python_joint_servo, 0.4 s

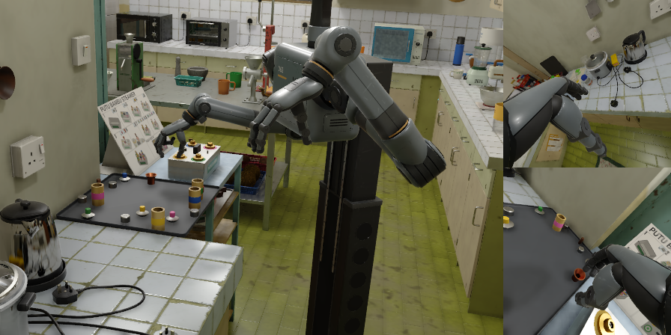R joints -32 18 25 128 34 -63 -2, 354 -483 122, 8 3 -100, 97 -24 7, 44, tips 17 17 123, 26 77 125, 6 77 124, -13 40 66. L joints -13 63 55 131 81 -102 16, 381 472 458, 0 0 -100, -100 0 0, 96, tips 17 13 122, 29 -106 123, 6 -107 125, -18 -107 121. Torso joints 798. Base. Camera 879 1476 791, -38 -87 -33, -92 38 5
right.servo_j([-0.557, 0.309, 0.432, 2.234, 0.591, -1.094, -0.026])
right.gripper.move(0.044)
right.move_thumb(0.017, 0.017, 0.123)
right.move_index(0.026, 0.077, 0.125)
right.move_middle(0.006, 0.077, 0.124)
right.move_ring(-0.013, 0.040, 0.066)
left.servo_j([-0.235, 1.108, 0.968, 2.281, 1.420, -1.778, 0.277])
left.gripper.move(0.096)
left.move_thumb(0.017, 0.013, 0.122)
left.move_index(0.029, -0.106, 0.123)
left.move_middle(0.006, -0.107, 0.125)
left.move_ring(-0.018, -0.107, 0.121)
torso.move(0.798)
base.move(0.000, 0.000, 0.000)

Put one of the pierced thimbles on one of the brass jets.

right.servo_j([-0.421, 0.305, 0.209, 2.220, 0.398, -1.144, 0.052])
right.move_thumb(0.017, 0.016, 0.123)
right.move_index(0.026, 0.078, 0.125)
right.move_ring(-0.013, 0.040, 0.067)
left.servo_j([-0.235, 1.108, 0.967, 2.280, 1.420, -1.777, 0.276])
